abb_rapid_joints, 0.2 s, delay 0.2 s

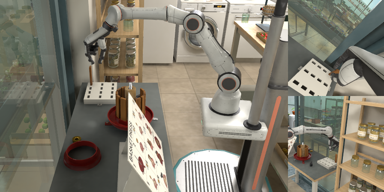R joints 11 31 64 0 63 -46, 795 -74 202, -4 0 -100, 98 21 -4, 7, tips 22 46 176, 22 87 178, 9 62 106, -14 57 94, -31 56 84. Torso joints 390. Base. Camera 388 1469 870, 7 -87 -49, -99 -10 2
MoveAbsJ [11.2,31.0,63.7,-0.4,62.8,-46.0], vmax, fine, tool0;
g_MoveTo 7.0;
Set_thumb [21.7,45.9,176.2];
Set_index [22.4,86.7,178.5];
Set_middle [9.1,61.9,105.7];
Set_ring [-14.0,57.2,93.8];
Set_little [-30.7,55.6,84.2];
Set_torso [390.5];
Set_base [0.0,0.0,0.0];

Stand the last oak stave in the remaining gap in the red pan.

MoveAbsJ [12.7,41.7,49.0,-4.7,67.2,-43.4], vmax, fine, tool0;
g_MoveTo 7.2;
Set_thumb [21.8,45.9,176.2];
Set_index [21.7,87.3,177.7];
Set_middle [9.1,61.9,105.8];
Set_ring [-14.1,57.3,93.6];
Set_little [-30.4,55.5,84.2];
